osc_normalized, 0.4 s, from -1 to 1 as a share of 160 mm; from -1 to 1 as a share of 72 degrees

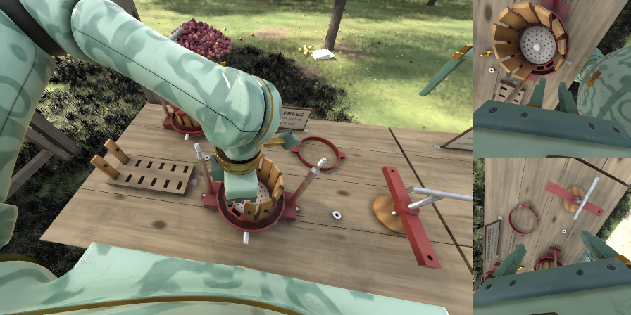R 470 -385 1172, 0 1 -100, -83 -56 0, 110. L 283 28 1045, 0 -1 -100, -97 -23 0, 26. Base. Head 9 54. Camera 137 10 1369, 58 9 -81, 15 -99 0

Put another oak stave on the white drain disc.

[0.000, 0.000, 0.000, 0.000, 0.000, 0.000, -1.00, 0.113, 0.569, 0.085, 0.006, 0.002, 0.505, 0.52, 0.000, 0.000, 0.000, 0.000, 0.000]
